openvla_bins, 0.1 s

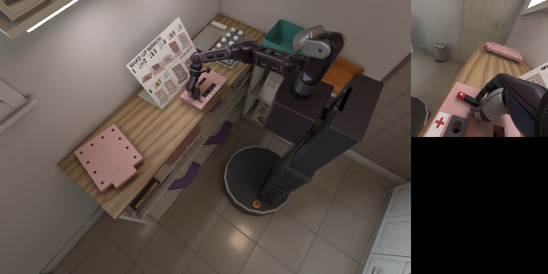R -49 -225 1179, 31 66 68, -74 62 -27, 8, tips 13 25 104, 13 54 105, 5 36 62, -8 34 55, -18 33 50. Base. Camera 1817, -4 -43 -90

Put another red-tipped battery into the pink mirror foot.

128 128 128 128 128 128 7 128 129 128 128 126 128 128 128 128 128 128 128 128 128 128 128 128 128
